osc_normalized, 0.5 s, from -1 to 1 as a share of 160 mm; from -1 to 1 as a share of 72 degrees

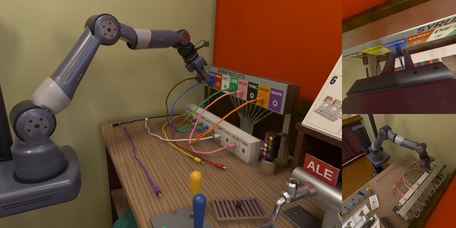R 768 147 1127, 62 0 -79, 0 -100 0, 25. Base. Camera 164 -813 1335, 38 86 -32, 91 -41 0

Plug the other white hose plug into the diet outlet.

[-0.575, 0.335, 0.184, 0.000, -0.001, 0.194, 0.54, 0.000, 0.000, 0.000]
